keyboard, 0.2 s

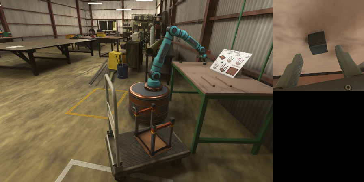R 1030 438 2116, 52 83 19, -35 0 94, 60. Base. Camera 1214, 0 40 91, 100 -1 0

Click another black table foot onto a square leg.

> d4 f12 w2
